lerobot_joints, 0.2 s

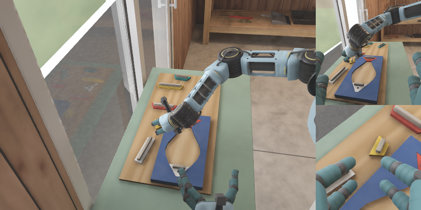R joints 76 40 -88 91 -140 101 23, 572 -301 95, 31 -59 -74, -89 -46 0, 32, tips 19 -24 131, 19 24 131, -19 24 131, -19 -24 131. L joints 32 17 -3 92 -74 93 -152, 488 84 276, -8 -99 -7, -99 9 -8, 112, tips 19 66 131, 19 -66 131, -19 -66 131, -19 66 131. Torso joints 687. Base. Camera 612 470 866, -3 -76 -65, -100 8 -5
{"right_j1.pos": 75.8, "right_j2.pos": 39.7, "right_j3.pos": -87.6, "right_j4.pos": 91.0, "right_j5.pos": -139.5, "right_j6.pos": 100.7, "right_j7.pos": 23.0, "right_grip.pos": 29, "right_thumb_x.pos": 18.6, "right_thumb_y.pos": -24.1, "right_thumb_z.pos": 131.3, "right_index_x.pos": 18.6, "right_index_y.pos": 24.0, "right_index_z.pos": 131.1, "right_middle_x.pos": -18.6, "right_middle_y.pos": 24.1, "right_middle_z.pos": 131.0, "right_ring_x.pos": -18.6, "right_ring_y.pos": -24.1, "right_ring_z.pos": 131.3, "left_j1.pos": 32.5, "left_j2.pos": 16.8, "left_j3.pos": -3.1, "left_j4.pos": 91.8, "left_j5.pos": -74.1, "left_j6.pos": 92.8, "left_j7.pos": -151.6, "left_grip.pos": 100, "left_thumb_x.pos": 18.6, "left_thumb_y.pos": 66.1, "left_thumb_z.pos": 131.0, "left_index_x.pos": 18.6, "left_index_y.pos": -66.2, "left_index_z.pos": 131.0, "left_middle_x.pos": -18.6, "left_middle_y.pos": -66.2, "left_middle_z.pos": 131.0, "left_ring_x.pos": -18.6, "left_ring_y.pos": 66.1, "left_ring_z.pos": 131.0, "t1.pos": 687.4, "forward.pos": 0.0, "left.pos": 0.0, "turn_left.pos": 0.0}

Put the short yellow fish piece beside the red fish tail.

{"right_j1.pos": 74.7, "right_j2.pos": 36.9, "right_j3.pos": -84.8, "right_j4.pos": 71.3, "right_j5.pos": -136.1, "right_j6.pos": 101.1, "right_j7.pos": 27.0, "right_grip.pos": 29, "right_thumb_x.pos": 18.6, "right_thumb_y.pos": -24.1, "right_thumb_z.pos": 131.3, "right_index_x.pos": 18.6, "right_index_y.pos": 24.1, "right_index_z.pos": 131.0, "right_middle_x.pos": -18.6, "right_middle_y.pos": 24.3, "right_middle_z.pos": 130.9, "right_ring_x.pos": -18.6, "right_ring_y.pos": -24.4, "right_ring_z.pos": 131.2, "left_j1.pos": 32.5, "left_j2.pos": 16.8, "left_j3.pos": -3.1, "left_j4.pos": 91.7, "left_j5.pos": -74.0, "left_j6.pos": 92.8, "left_j7.pos": -151.7, "left_grip.pos": 100, "left_thumb_x.pos": 18.6, "left_thumb_y.pos": 66.1, "left_thumb_z.pos": 131.0, "left_index_x.pos": 18.6, "left_index_y.pos": -66.2, "left_index_z.pos": 131.0, "left_middle_x.pos": -18.6, "left_middle_y.pos": -66.2, "left_middle_z.pos": 131.0, "left_ring_x.pos": -18.6, "left_ring_y.pos": 66.2, "left_ring_z.pos": 131.0, "t1.pos": 687.4, "forward.pos": 0.0, "left.pos": 0.0, "turn_left.pos": 0.0}
